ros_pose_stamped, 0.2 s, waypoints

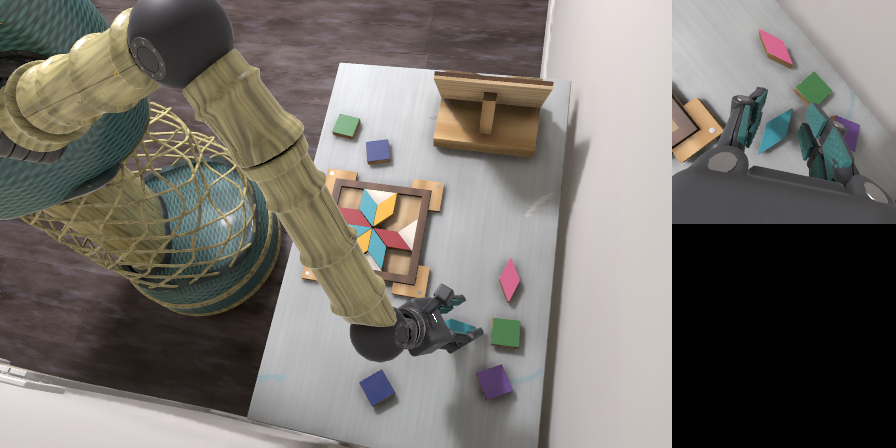R 701 -716 61, 58 9 -81, 16 -99 0, 53. Camera 600 -919 1077, -6 41 -91, 96 -24 -17
pose: {position: {x: 0.7014, y: -0.7156, z: 0.0612}, orientation: {x: -0.948, y: -0.076, z: -0.308, w: 0.023}}
gripper: {position: 0.0526}

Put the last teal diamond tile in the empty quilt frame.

pose: {position: {x: 0.6984, y: -0.7143, z: 0.0422}, orientation: {x: -0.949, y: -0.076, z: -0.305, w: 0.022}}
gripper: {position: 0.0416}
